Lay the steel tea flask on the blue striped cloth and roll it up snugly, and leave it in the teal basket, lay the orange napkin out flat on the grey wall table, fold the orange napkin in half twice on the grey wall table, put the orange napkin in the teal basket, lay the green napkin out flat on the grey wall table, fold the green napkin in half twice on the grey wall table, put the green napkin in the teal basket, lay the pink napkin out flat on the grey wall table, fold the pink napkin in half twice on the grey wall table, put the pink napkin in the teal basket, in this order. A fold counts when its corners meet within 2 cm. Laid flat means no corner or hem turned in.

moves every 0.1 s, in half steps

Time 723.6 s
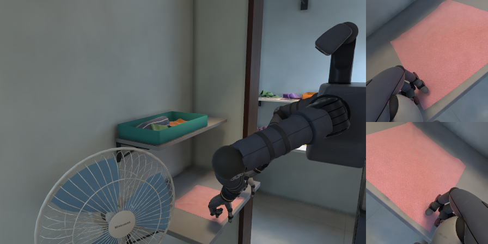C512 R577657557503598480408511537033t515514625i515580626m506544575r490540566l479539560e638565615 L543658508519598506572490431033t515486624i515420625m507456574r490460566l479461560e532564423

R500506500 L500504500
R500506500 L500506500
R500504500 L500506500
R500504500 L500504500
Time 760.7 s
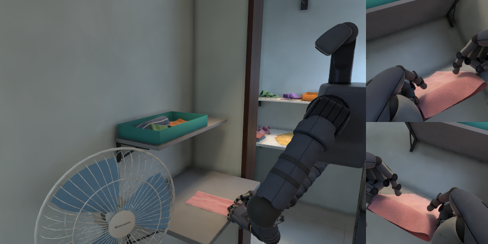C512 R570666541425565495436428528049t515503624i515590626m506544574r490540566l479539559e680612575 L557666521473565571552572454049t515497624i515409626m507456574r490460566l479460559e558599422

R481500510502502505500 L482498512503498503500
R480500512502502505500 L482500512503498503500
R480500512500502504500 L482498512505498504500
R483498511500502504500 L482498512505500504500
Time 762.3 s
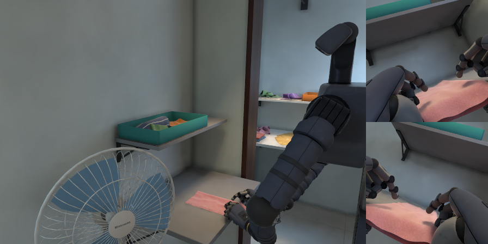C512 R566663543417556499446421529039t515509624i515583625m506544574r490540566l478539559e675613574 L554663524467556576548579463039t515491624i515417626m507456574r490460566l479461559e558601425

R506498496t500503500i500497500 L508500495t500496500i500503500
R506496496t500507500i500493500m500500498r500501498l501500498 L506498496499500502500t501492500i501507500m500500498r500500498l500500498
R505498498t500501500i500499500m500500501r500500501l501500500 L505496498t501500500i500501500m501500500r500500501l500500501
R505498498t500505500i500495500m500500499r500500499l500500499 L505496498t500496500i500505500m500500499r499500500l501500500
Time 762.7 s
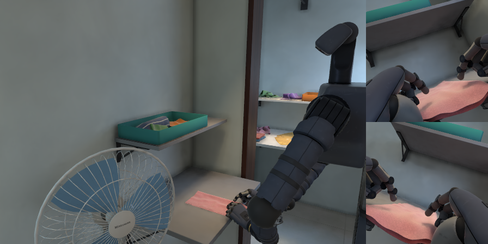C512 R567662542417556498446421529033t515513624i515579625m506544574r490540565l479539559e676613573 L555662523466555576548580463033t515487625i515421626m506456573r490460565l478461559e559601425

R506496496t500501500i500501500m500500501r500500501l500500501 L504498495t500499500i499500500m500500502r500500501l501500501
R506496496t500503500i500496500 L504498495t500496500i500505500m500500501
R506496496t500502500i500499500 L506496496t500498500i500501500
R506494496t500503500i500497500 L508494497t500497500i500504500
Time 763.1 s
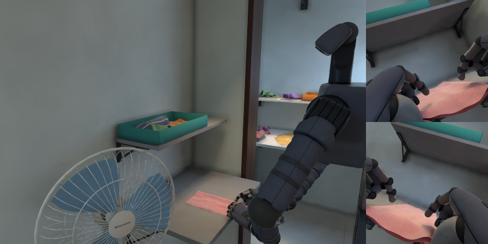C512 R569662541417556498446421529029t515516624i515576625m506544574r490540566l479539559e677613574 L556662522466555576548580463028t515483625i515424626m506456574r490460566l479461559e559601424

R504494495t500508499i500492499m500500498r500500498l500500498 L507494498t500492499i501509499m500500498r500500498l500500498
R503494497t500505500i500496500m500500501r500500501l500500501 L505494498t500495500i500504500m500500501r500500501l500500501
R503494497t500501500i500499500m500500501r500500501l500500501 L503494497i500504499m499500500r499500500l500500501
R503494499t500505499i500495499m500500499r500500499l501500500 L501494498t500499500i499500500m500500501r500500501
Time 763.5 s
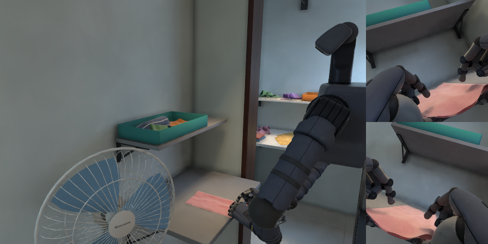C512 R570660540417556498446421529022t515521624i515572625m507544574r490540566l479539560e678613574 L557660521466556576548580463020t515478624i515430625m506456574r490460566l479461560e559601423

R500494500t499500500i500499500m499500500r499500500l501500500 L500492500t500498500i500503500
R500494500t500504500i500496500m500500499r500500499l500500499 L499492502t500493499i500507499m500500498r500500498l500500498
R499494502t500501501i500500501m500500501r500500501l500500501 L497494501t500499500i500501500m500500501r499500500l500501500
R497492503501500498500t501502500i500499500 L497494503499500497500t500495499i500504499m500500499r500500499l500500499
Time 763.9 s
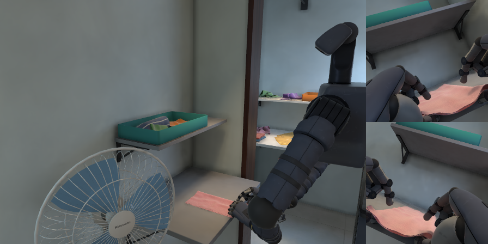C512 R569659540417556498446421529017t515524624i515569625m506544573r490540566l479539559e679612574 L557659521466556576548580463014t515474624i515434625m506457574r490460565l479461559e559600422

R494492504t501507499i501494499m500500499r500500499l500500499 L497494503t500499501i500499501m500500501r500500501l500500501
R497494503501498498500t500501500i500499500m500500501r499500500l500499500 L495492502498502499500t500498500i500502500
R497496501t500504499i500496499m500500499r500500499l500500499 Lt500494499i501506499m500500498r500500499l500500499
Rt499499501i499501501m500500501r500500501l500500501 Lt499500500i499500500m500500501r500500501l501500500
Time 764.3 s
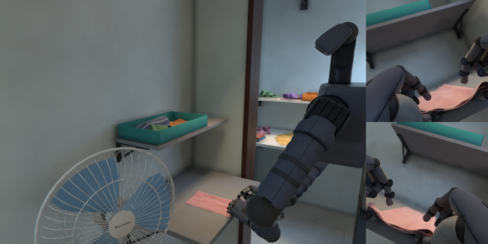C512 R569658541418557498445422528011t515528624i516565625m506544573r490540565l478539559e679612575 L556658522467557575548579462008t515470624i516437624m506457572r490460565l478461559e557599421

Rt500502500i500498500l501500500 Li499498501r500500501
Rt500506499i500494499m500500498r500500498l501501498 Lt500503501
Rt500499500i500501500m500500501r500500501l501500500 Li500499500
Rr500500501l500500501
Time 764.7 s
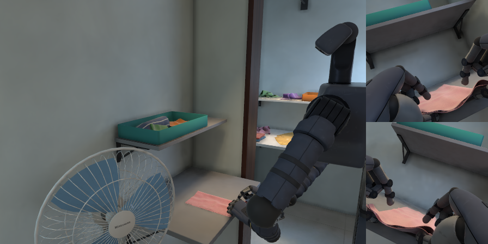C512 R569658541418557498445422528009t515530624i516564625m507543573r490540566l479539559e679612575 L556658522467557576548579462012t515473625i515434625m506457574r490460566l479461559e557599421

Ri499504501
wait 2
R502502501t500503500i500497500 Lt500498500i500502500
R503502499499500497500t500504499i500495499m500500499r500500499l500500499 L500500500498500499500t500495499i500503499m500500499r500500499
R503502499t500503500i500496500m499500500l501500500 L503502499t500496500i500503500m499500500r499500500
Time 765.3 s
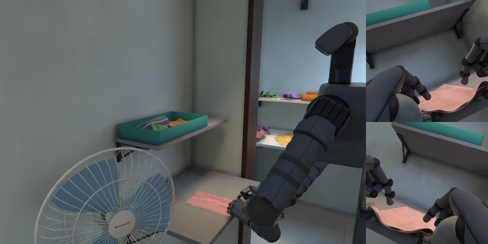C512 R569658541418558498444422528010t515529624i515564625m507543574r490540566l479539560e679612575 L557658522468557575549578461010t515471624i515436625m506457574r490460566l479461559e557599421

R503502499t500502500i500497500 L503504499t500497499m499500500r500500499
R503504499t500505499i501494498m500500498r500500498l500500499 L503504499499500497500t501494499i501505499m500500498r500500498l500500499
R503504499499500497500t500503500i501495500m501500500r500500501l499500500 L503504499t500496500i501504500m501500500r500500501l500500501
Rt500503501m500500501r500500501l500500501 L501504498498500499500m500500501r500500501l500500501
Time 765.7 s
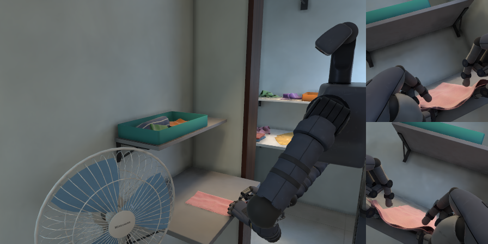C512 R569659540419559497443423529002t515533623i516558624m506543573r490540565l478539559e680612575 L557659522468558575549577461002t516465624i516440625m506457573r490460565l479461559e558599421

R503502499i500499501m500500501l500500501 L501502498t499498501i499502501
R503504499501500498500t500504500i500496500 L503502499498500499500t500497500i500504500
Rt500506500i500495500 L503504499t500496500i500505500
R501502498t500506500i501495500 Lt500495500i501505500
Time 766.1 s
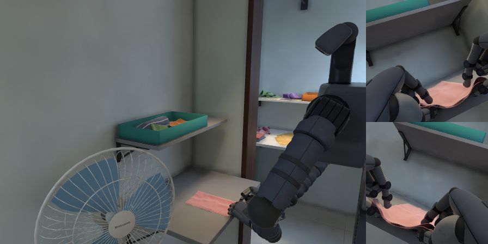C512 R570659540420560498442423529000t515537625i516555626m506543574r490540566l478539560e680612575 L558660521469559574550577460000t515462624i516444625m506457574r490460566l479461560e558599421

Rt500505500i501495499 Li501505500
Rt500506500i501494499 Lt500496500i501505500
Rt500507499 Lt500494500i501506499
Rt500507499 Lt500493499i501507498
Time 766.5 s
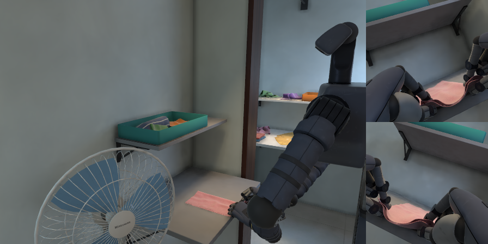C512 R570660540420560498442424529000t515540626i516554626m506543574r490540566l478539560e680612575 L558660521469559574550577460000t515461626i517446626m506457574r490460566l479461560e558599421

Rt500506498 Lt500494499i500505499
Rt500510496i501489496m500500498r500500498l501500498 Lt500491497i501510497m500500499r500500499l500500499
Rt501515494i502485494m500500497r500500497 Lt501487495i502514495m500500497r500500497l501500497
Ri503485495m500500497r500500497l501501497 Lt502484494i503516494
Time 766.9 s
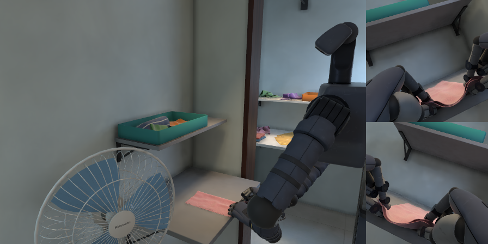C512 R570660540420560498442424529000t515540625i516554626m506543572r490540564l479539558e680612575 L558660521469559574550577460000t515461626i516447626m506457573r490460565l479461559e558599421

Rm500500497r500500497 Lm501500497r500500497l501499497
Rm500500497r500500497l501500497 Lt501484494m501500497r500500497l501500497
Rm500500497r500500497l500500498 Lm500500497r500500497
Rm500500497r500500497l500500498 Lm500500497r500500497l500500498
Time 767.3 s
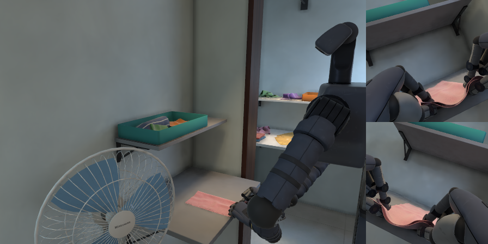C512 R570660540420560498442424529000t516540625i518552626m506544569r490540561l479540555e680612575 L558660521469559574550577460000t516461625i518448626m507457569r490460561l479461555e558599421

Rm500500497r500500497l500500498 Lm500500497r500500497l500500498
Rm500500497l500501498 Lm500500497l500500498
Rm500500497r500501498l500501498 Lm500500497r500499498l500499498
Rl500501498 Lm500500497
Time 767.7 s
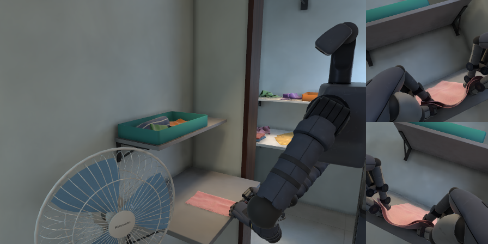C512 R570660540420560498442424529000t516540625i518552626m506544565r490540558l479541553e680612575 L558660521469559574550577460000t516461625i518448626m506457565r490460558l479460553e558599421

Rm500501498 Lm500499498r500499499
Rr499501499l500501499 Lr499499499l500499499
Rm500501499 Lm500499499
Rr500501499 Lm500499499r500499499l500499499
Rr500502499 Lr500498499
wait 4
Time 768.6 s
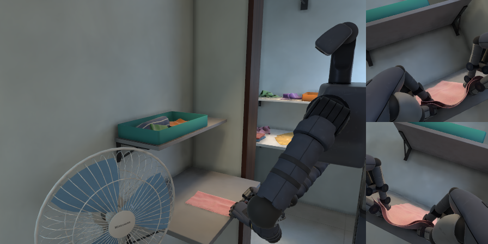C512 R570660540420560498442424529000t516540625i518552626m506545563r490543556l478542551e680612575 L558660521469559574550577460000t516461625i518448626m506455563r490457556l478458551e558599421

Le507502492
Le523508479
Le535514471
Le539514470
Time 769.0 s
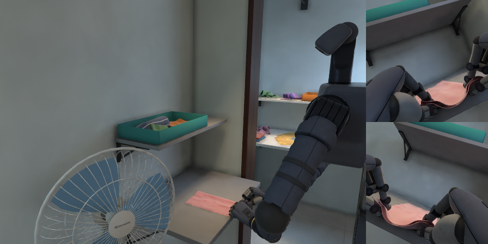C512 R570660540420560498442423529000t516540625i518552626m506545563r490543556l478542551e680612575 L558660521469560574550577459000t516461625i518448626m506455563r490457556l478458551e562601417

Le541514471
Le542514474
Le544514476
Le544512481
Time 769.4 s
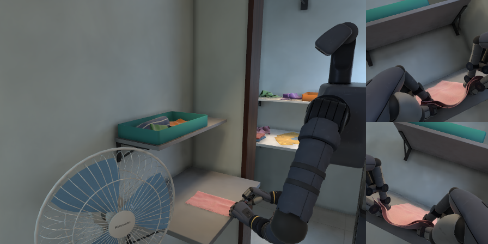C512 R570660540420560498442423529000t516540625i518552626m506545563r490543556l478542551e680612575 L557660521469560574550577459000t516461625i518448626m506455563r490457556l478458551e572604412

Le545512483
Le532508489
hold
hold
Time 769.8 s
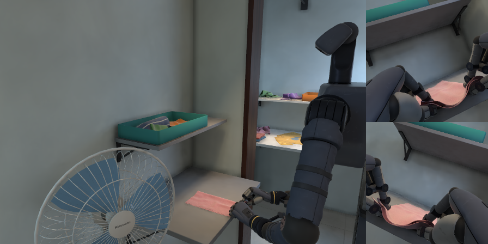C512 R570660540420560498442423529000t516540625i518552626m506545563r490543556l478542551e680612575 L558660521469560574550577459000t516461625i518448626m506455563r490457556l478458551e578606410

hold
hold
hold
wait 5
R497490503499500497500 L495490502497502497500
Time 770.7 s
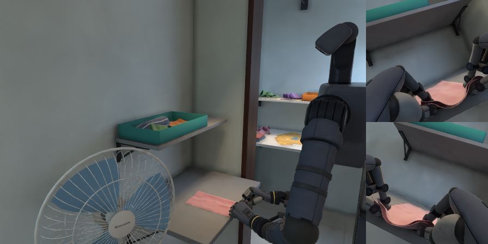C512 R570659540420560498442424529000t516540625i518552626m506545563r490543556l478542551e680612575 L558659521469560574550576459000t516461625i518448626m506455563r490457556l478458551e578606410

R491478507497500492500 L492480505494502493500
R486470509496498488500 L486470508490502492500
R480462512495498485500 L480462512489502489500
R477458515494498483500 L475458514485502488500
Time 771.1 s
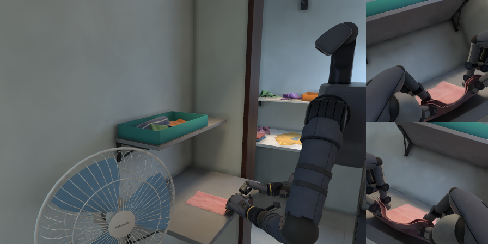C512 R566652542426567495435431531000t516540625i518552626m506545563r490543556l478542551e682611577 L554653523475567569555569453000t516461625i518448626m506455563r490457556l478458551e576603407

R473458515495496481500 L475460516484504485500
R469460518493496478500 L472460517484504485500
R469462520492496477500 L469462520482504485500
R467468519490496475500 L466466521481504482500
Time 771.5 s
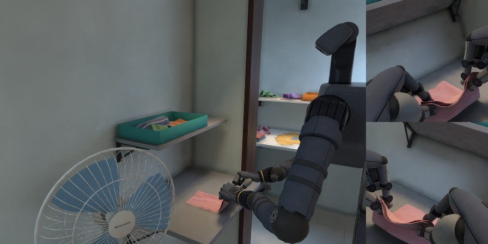C512 R560644546439578488423444532000t516540625i518553626m506545563r490543556l478542551e679608583 L548644527485578561560556443000t516461625i518448626m506455563r490457556l478458551e569599406

R464474520491496473500 L465472523480506479500
R461478523490494470500 L463478524478506479500
R460482525490494470500 L461482523478506481500
R460486525489494472500 L458486525478506481500
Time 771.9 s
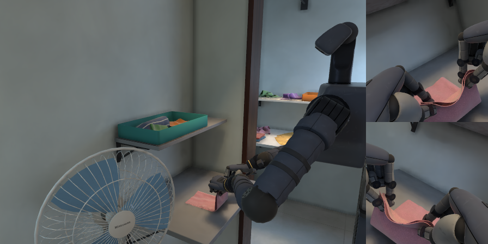C512 R552640551457588480412464532000t516540625i518553626m506545563r490543556l478542551e664601595 L540640532500588548564536433000t516461625i518447626m506455563r490457556l478458551e552589413

R458490525489494472500 L458490525478506479500
R458494526490494475500e429450539 L458494526480506479500
R458498525490494475500 L458498526480504479500
R458506525490496477500 L460506525482504480500
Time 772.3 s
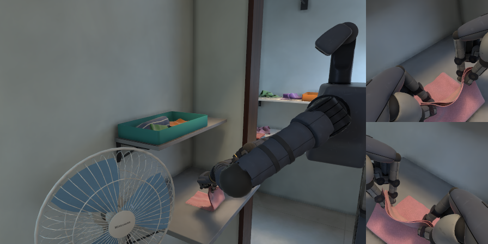C512 R543639556476593472406484530000t516541625i518553626m506545563r490543556l478542551e649591603 L531640537516593534566516426000t516461625i518447626m506455563r490457556l478458551e538577424

R460514525489496479500 L462514526483506483500
R463520524491496479500 L463520524485504483500
R463520524493496480500 L463522524487504484500e471454564
R463524522491496484500 L465524523488502487500e478462567
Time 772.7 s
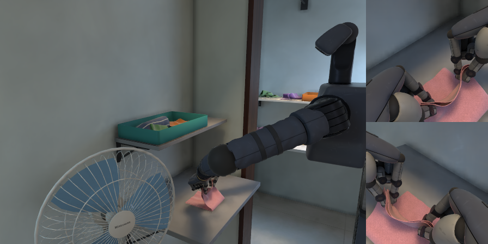C512 R535644561491593465404501527000t516541625i518553626m506545563r490543556l478542551e637584604 L523644542528593523564500423000t516461625i518447626m506455563r490457556l478458551e530567438

R466526521492498486500 L465524523489500489500
R469530518495500490500 L470530521491500490500
R472530517495500490500 L471530519495500492500
R477524515 L478526513496500494500
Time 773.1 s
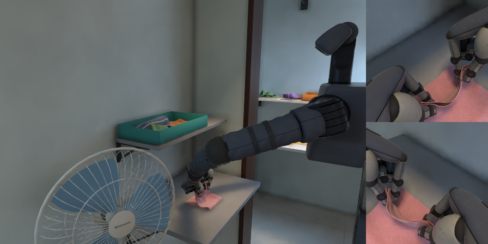C512 R528650565499592461404510526000t516541625i518553626m506545563r490543556l478542551e627582600 L516651547535592517563491423000t516461625i518447626m506455563r490457556l478458551e529564450

R486518509499500497500 L486518509495500496500
R494510504499500497500 L493508506e502502516
Le500498506
hold
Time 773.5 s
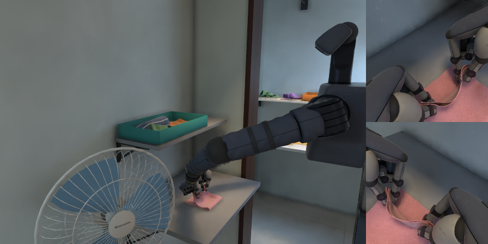C512 R527652566500592460404511526000t516541625i518553626m506545563r490543556l478542551e625582599 L515652548536592516563488423000t516461625i518447626m506455563r490457556l478458551e530565454

hold
R494506504499502497500 L495506502500498496500
R488512508496502494500 L491510507498498493500
R485512511495502492500 L488512508497498492500
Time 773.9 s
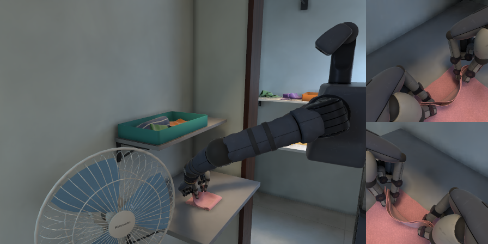C512 R525654567503591459405515527000t516541625i518553626m506545563r490543556l478542551e623582597 L514654548539591515563486424000t516461625i518447626m506455563r490457556l478458551e531567455

R485510511495502492500 L484510509497496492500
R485510511494504493500 L484510509497496492500
R486510509495504496500 L486510508496498494500
Rt501509497i500491497m500500503r500499502l500499501 L494506504497498497500t500489496i500509496m500501503r500501502l500501501
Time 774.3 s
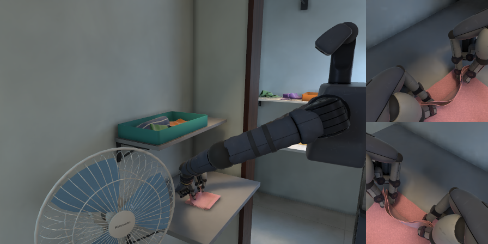C512 R522656569506589455406520528000t516541625i518553626m506545563r490543556l478542551e618582593 L511656550543589513564480426000t515461625i518447626m506455563r490457556l478458551e533571460

R499502502501500498500t500500499i498501499m500499506r500499504l501498503 Lt500499498i499500499m500502507r500501504l501502506
Rt499493499i497509500m500497509r500498508l501498507 L500500500500500500500t500506499i499493499m500501507r500503507l501502505
R500498500500500500500t500493499i498511500m500499508r500499505l500499504 Lt500507500i499493500m500500505r500502507
Rm500500506 Li499493500m500500502r500501505l500500502
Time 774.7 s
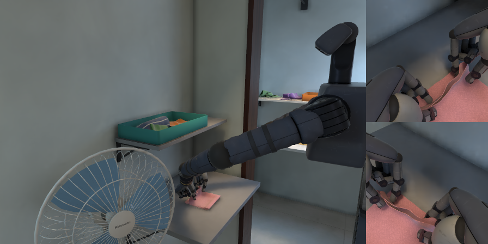C512 R522656569506589455406521528002t515534624i515561626m506543573r490541563l478540557e618582593 L511656550544589513564480426002t515466624i516441625m506456570r490460564l479461556e533571460

R500500500i500502499m500501502r500500502l500500502 Li499497500m500500502r500500502l500500502
Lm500500502r500500502
Rr500500502 Lm500500502l500500502
Rl501500501 Lm500500502
Rr500499501
hold
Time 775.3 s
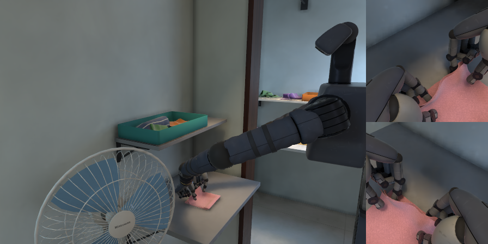C512 R522656569506589455406521528005t515533624i516561625m506543574r490540566l479539559e618582593 L511656550544589513564480426005t515467625i515439625m507456574r490460566l478461559e533571460

Rl500500501
Rt500497500i499503500 Lt500503500i499497500
R496500500 L497500503
R489500500t500495500i499505500 L495500507t500503500i499496500
R489500502i500504500 L495500509t501504500i500496500
